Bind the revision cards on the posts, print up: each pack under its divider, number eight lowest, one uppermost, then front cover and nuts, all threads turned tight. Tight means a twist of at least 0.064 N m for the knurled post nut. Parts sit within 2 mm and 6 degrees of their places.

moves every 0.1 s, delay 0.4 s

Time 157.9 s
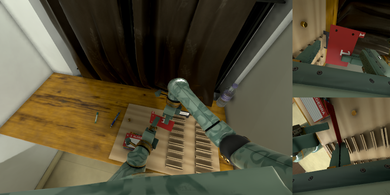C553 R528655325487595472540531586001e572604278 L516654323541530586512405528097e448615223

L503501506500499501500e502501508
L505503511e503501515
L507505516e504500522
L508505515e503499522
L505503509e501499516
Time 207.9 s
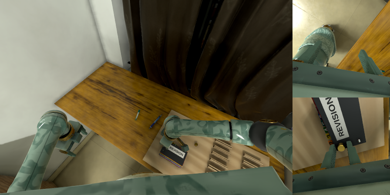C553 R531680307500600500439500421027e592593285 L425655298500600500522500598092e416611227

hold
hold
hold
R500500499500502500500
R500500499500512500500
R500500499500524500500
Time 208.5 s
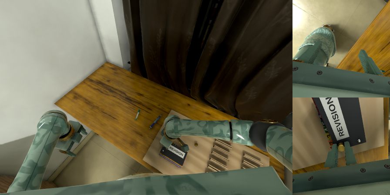C553 R531680307500600500439500421017e592593285 L425655298500600500522500598092e416611226

R500500499500539500500
R500500499500551500500
R500500500499556500500
R500500500499556500500
R500500500500556500500
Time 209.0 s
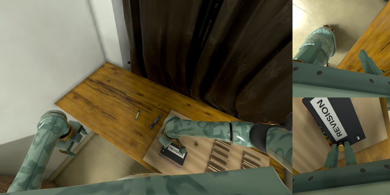C553 R531680307500600500416500446017e592594283 L425655298500600500522500598092e416611226

R500500500500557500500
R500500500500557500500
R500500500500557500500
R500500500500556500500
R500500500500556500500
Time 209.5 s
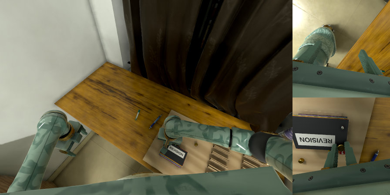C553 R531680307500600500411500546017e592599277 L425655298500600500522500598092e416611227

R500500500499557500500
R500500500499557500500
R500500500500556500500
R500500500500556500500e489511480
R500501500500557500500
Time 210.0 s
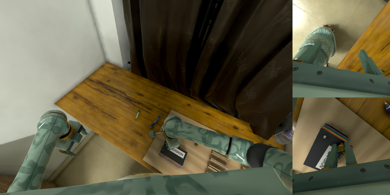C553 R531680307500600500496500600017e589604269 L425655298500600500522500598092e416611227

R499501500500557500500
R499501500500557500500
R499501500500556500500
R500501500500556500500
R500501500500557501500
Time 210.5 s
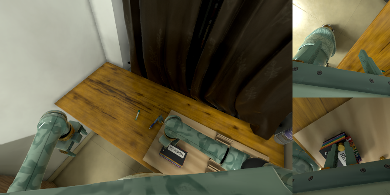C553 R531681307500600500585500553017e583610260 L425655298500600500522500598092e416611227

R500501500501557500500
R500501500501556500500e477505482
R500501500500556500500
R500501500500554500500
R500501500500545500500e478502488
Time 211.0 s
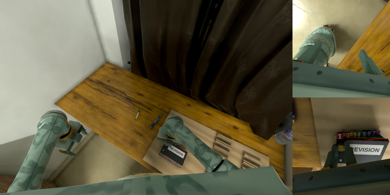C553 R531681307500600500592500461017e575613251 L425655298500600500522500598092e416611227

R500501500500533500500
R500501500500517500500
L500499500
hold
R500501500500500500500
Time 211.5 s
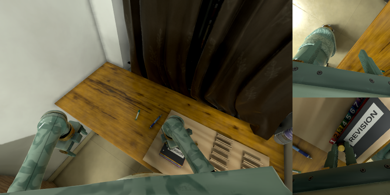C553 R531681307500600500519500402017e560615242 L425655298500600500522500598092e416611227

hold
R500501500500499500510
hold
hold
hold
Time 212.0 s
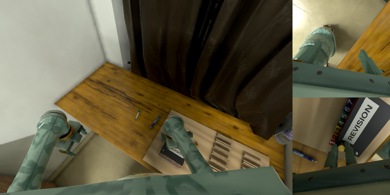C553 R531681307500600500514500401017e559615241 L425655298500600500522500598092e416611227

R499499500501498500500
R499499500501488500500
R499499500500475500500
R500499501500461500500
R500500500500450500500e529497517
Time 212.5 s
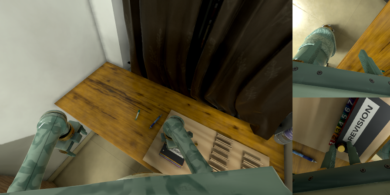C553 R531681307500600500515500401027e560615241 L425655298500600500522500598092e416611227

R500500500500444500500
R500500500499443500500
R500500500499444500500
R500499500499444500500
R500499499499444501500
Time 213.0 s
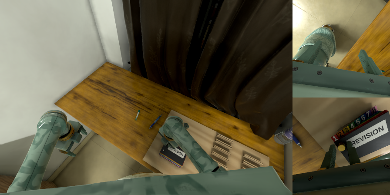C553 R531681307501600501579500438027e571614248 L425655298500600500522500598092e416611227

R500500500500443501500
R500500500500443500500
R500499500500444500500
R500499500500444500500
R499499500500443500500
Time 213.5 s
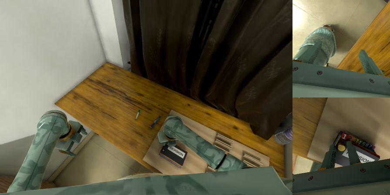C553 R531681307500600500592500538027e582610258 L425655298500600500522500598092e416611227

R500500499500443500500
R500500499499444500500
R500499500499444500500
R500499500500443500500
R500499500500443501500
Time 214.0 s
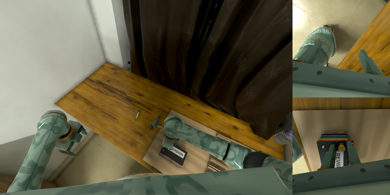C553 R531681307500600500513499599027e588605267 L425655298500600500522500598092e416611226

R500499500500444500500
R501500500500444500500
R500500499500443500500
R500499499500443500500
R500499500500443500500
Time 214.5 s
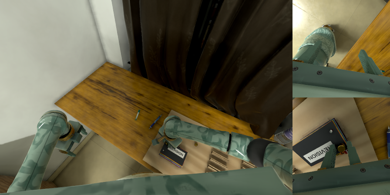C553 R531681307500600500420500560027e591600276 L425655298500600500522500598092e416611227

R500500500500443500500
R501500500500446500500
R501499500500455500500
R500499500499467501500
R500500500499483500500
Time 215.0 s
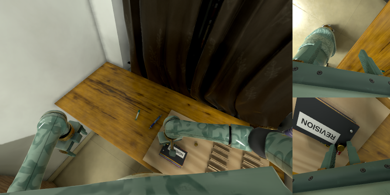C553 R531681307500600500408501460027e592595282 L425655298500600500522500598092e416611227

R500500500500495500473
hold
hold
hold
hold
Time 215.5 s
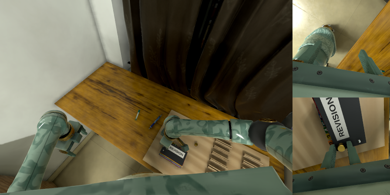C553 R531681307500600500439500421023e592593285 L425655298500600500522500598092e416611226

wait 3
R499499499
hold
R500499499
hold
R500499499
R500499499500502500500
R500499499500511500500
R500499499500523500500
R500499499500538500500
R500499499500550500500
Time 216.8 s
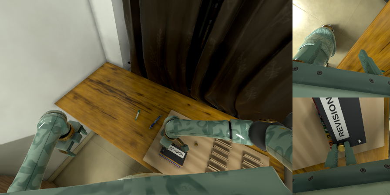C553 R531681307500600500439500421017e592593285 L425655298500600500522500598092e416611226

R500500499500555500500
R500500499500555500500
R500500499500555500500
R500500499500556500500
R500500499500556500500
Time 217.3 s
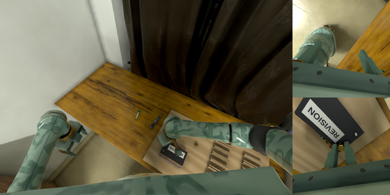C553 R531681307500600500404500473017e592596281 L425655298500600500522500598092e416611226

R500500499500555500500
R500500499500555500500
R500500500500556500500
R500500500499556501500
R500500499500556501500
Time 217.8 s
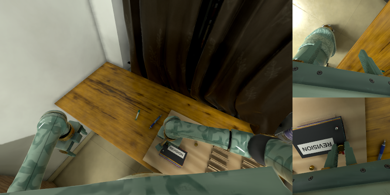C553 R531681307500600500427500568017e591601274 L425655298500600500522500598092e416611226

R500500499500555500500
R500500499499555500500
R500500499499555500500
R500500499500556500500
R500500499500556500500
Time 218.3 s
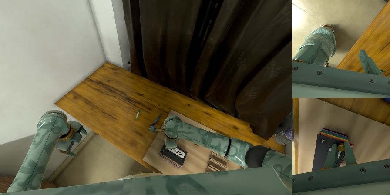C553 R531681307500600501521500598017e588606267 L425655298500600500522500598092e416611226

R500500499500556500500
R500500499500556500500
R500500500500556500500
R500500500500556500500
R500500500500554500500
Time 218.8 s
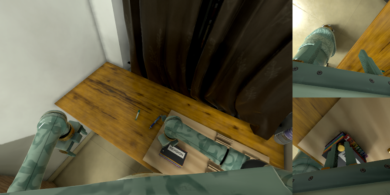C553 R531681307500600500595500533017e582611257 L425655298500600500522500598092e416611226

R500501500501544500500
R500501500501532500500
R500500500500518500500
hold
hold
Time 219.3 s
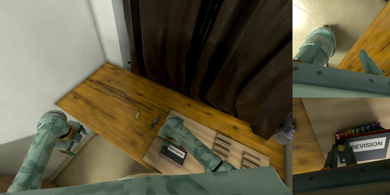C553 R531681307500600500579500438018e571614248 L425655298500600500522500598092e416611227

R500500500500500500513
hold
hold
R500500500
R500499500
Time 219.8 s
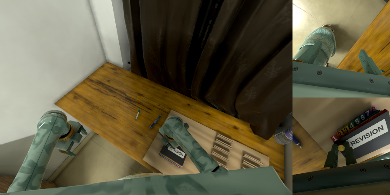C553 R531681307500600500563500422017e569615246 L425655298500600500522500598092e416611227

R500492500
R502485500500498500500
R507485500500489500500
R514489501500479500500
R523494502500467500500
R530498502500456500500
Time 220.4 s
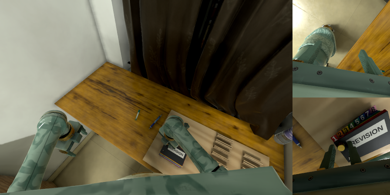C553 R531679307500600500563500423030e568615245 L425655298500600500522500598092e416611226

R534500502500450500500
R535501502500448500500
R536501502500448500500
R536500502499448500500
R535500502499448500500
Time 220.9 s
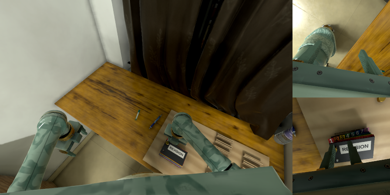C553 R542675308500600500595500469030e585611249 L425655298500600500522500598092e416611226

R535500503500448500500
R535500503500448500500
R533500502500450500500
R528500501500459500500
R520500501500469500500
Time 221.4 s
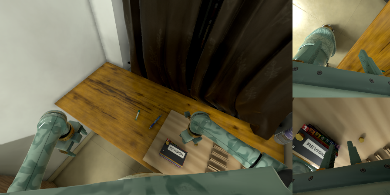C553 R561676309500600500580500561030e606600254 L425655298500600500522500598092e416611226

R511500501500482500500
R504500500500492500500
hold
hold
R500506500
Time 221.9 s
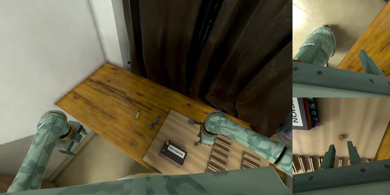C553 R575676310500600500521500598030e615592256 L425655298500600500522500598092e415611227

R500514499
R499526498
R498534498
R499533498
R499528499
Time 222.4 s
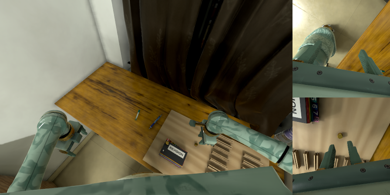C553 R576678310500600500514500599030e614593257 L425655298500600500522500598092e416611227

R500519499
R500511500
R500505500
hold
hold
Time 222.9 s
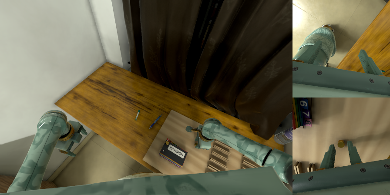C553 R576694309500600500514500599030e606599257 L425655298500600500522500598092e416611226

R500501500500501500482
hold
R500501500500500500500
hold
hold
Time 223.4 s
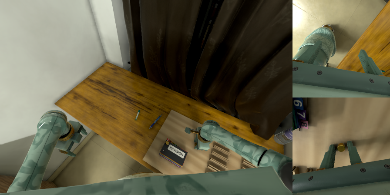C553 R576695310500600500514500599030e606600257 L425655298500600500522500598092e416611227

hold
R500500500 L500500500
R500494500
R500484500
R501468499
R500458499500499500500
R497462498499495500500
R492472496499488500500
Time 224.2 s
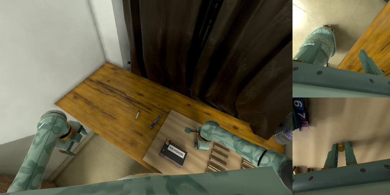C553 R576694309500600500514500599017e607598257 L425655298500600500522500598092e416611226

R485484494500475500500
R478494492500463500500
R473499490500454500500
R470500488500450500500
R469500488500449500500
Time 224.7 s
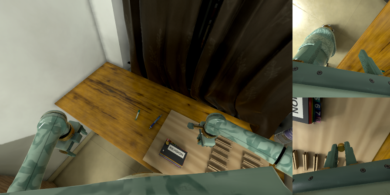C553 R573676308500600500501500600017e615592257 L425655298500600500522500598092e416611226

R469500488500448500500e489507508
R469499488499448501500e488507509
R469499488499448501500
R469500488500448500500
R469500488501448500500
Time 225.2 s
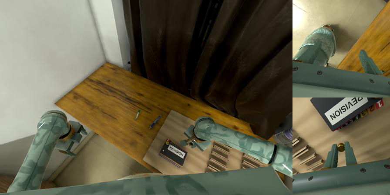C553 R558676303501600501423500564017e611594261 L425655298500600500522500598092e416611226

R469499488500448501500
R471499489500450501500
R476500491500458500500
R481500492500468500500
R489499495500481500500
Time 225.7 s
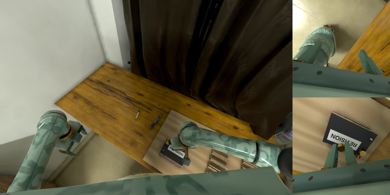C553 R542676296500600500404500472017e603597268 L425655298500600500522500598092e416611226

R495499498500492500500
R498500499499497500500
R500500500
hold
hold
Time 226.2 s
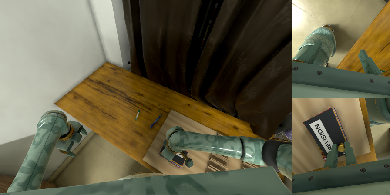C553 R532675293500600501436500423017e598598273 L425655298500600500522500598092e416611227

R497501502
R494503506
R490505510
R488506512
R489504510
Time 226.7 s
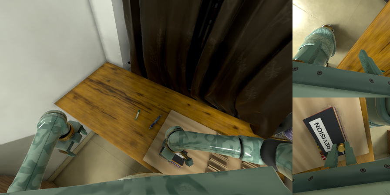C553 R531676293500600500437500422017e597598273 L425655298500600500522500598092e416611226

R493503506
R497501502
hold
hold
R500500500
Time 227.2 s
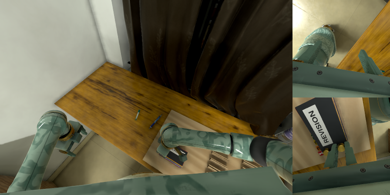C553 R526678298500600499437500422017e591600276 L425655298500600500522500598092e416611226

hold
R500501500
R500502500
R500504500
R500506500
R500505500
R501504500501500500500
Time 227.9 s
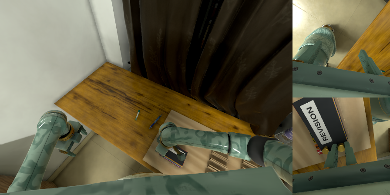C553 R526679298500600500437500422017e590600276 L425655298500600500522500598092e416611226

hold
hold
R501503500500512500500
R501503500500526500500e498507489
R501502500500541500500
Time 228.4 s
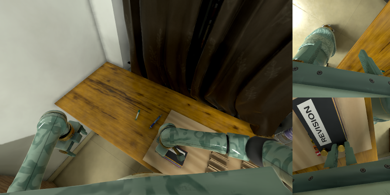C553 R525681298500600500437500422018e590600276 L425655298500600500522500598092e416611227

R501502500500552500500
R501502500499558500500
R501502500499559500500
R501502500500559500500
R501502500500559499500e489512477
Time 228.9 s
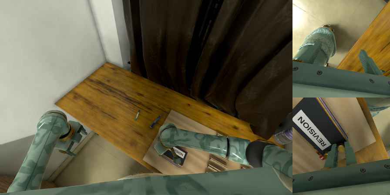C553 R525681298500600500410500457017e589604270 L425655298500600500522500598092e416611227

R501502501500559499500
R501502501500559500500
R501502501500559500500
R501502501500559500500
R501502501500559500500
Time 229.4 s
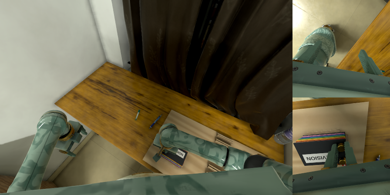C553 R525681298500600500419500559017e585609260 L425655298500600500522500598092e416611227

R501502501500559500500
R501502501500560500500
R501502501500560500500
R501502501500559500500
R501502501500559500500
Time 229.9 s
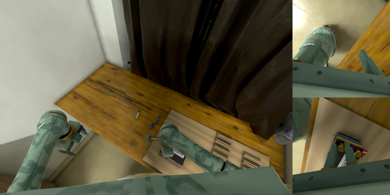C553 R525681298500600500514500599017e576614248 L425655298500600500522500598092e416611227

R501502501500559500500
R501502501500559500500e474499486
R501502501500559500500e488499495
R501502501500559500500e498500499
R502502501500559500500e501500501
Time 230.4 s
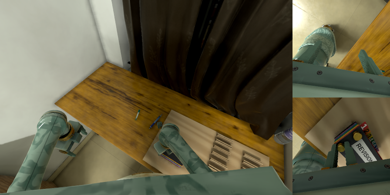C553 R525681298500600500594500534018e560615235 L425655298500600500522500598092e416611227

R501502501500557500500e502500501
R501502501500547500500e501500501
R501502501500535500500e503500501
R501502501501519500500
R501502501501507500500
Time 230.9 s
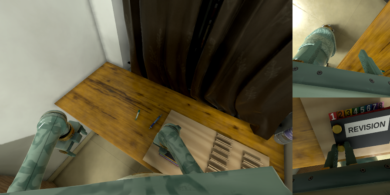C553 R525681298500600500574500433017e557615234 L425655298500600500522500598092e416611227

hold
hold
R501502501500500500510
hold
R501500501
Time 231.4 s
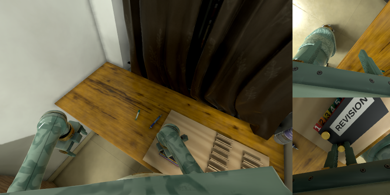C553 R525681298500600500540500408017e557615234 L425655298500600500522500598092e416611227

hold
R500499499500494500500
R500500500500482500500e513501507
R500499501500467500500
R500499500500453500500
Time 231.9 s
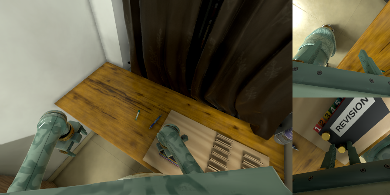C553 R525682298500600500540500408027e557615234 L425655298500600500522500598092e416611226

R500499499500445500500e531499521
R500499500500442500500
R500499500499441500500
R500499500499441500500
R500500499500442500500
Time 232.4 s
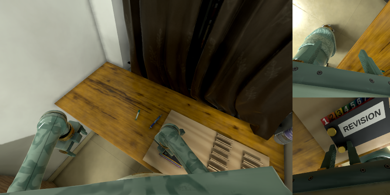C553 R525681298500600500583500444027e568615240 L425655298500600500522500598092e416611226

R500500500500442500500
R500499500499442500500
R500499500499441500500
R500499500500441501500
R500499499500442501500
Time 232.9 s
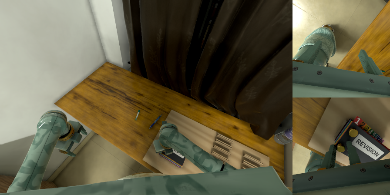C553 R525681298500600501588499547027e581612253 L425655298500600500522500598092e416611226

R500499499500442500500
R500499500500441500500
R500499500500441500500
R501499500500442500500
R501499500500442500500
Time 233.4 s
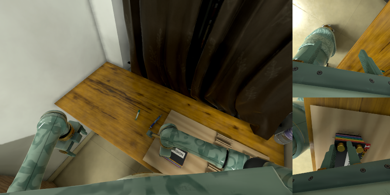C553 R525681298500600500499500600027e587606265 L425655298500600500522500598092e416611226

R500499500500442500500
R500499499500441500500
R500499499500441500500
R500499500500441500500
R500499500500442500500
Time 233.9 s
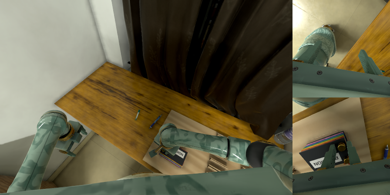C553 R526680298500600500411500545027e590601275 L425655298500600500522500598092e416611226

R500499500500448500500
R500499500500459500500
R499499500499474500500
R500499499499489500500
R500500500
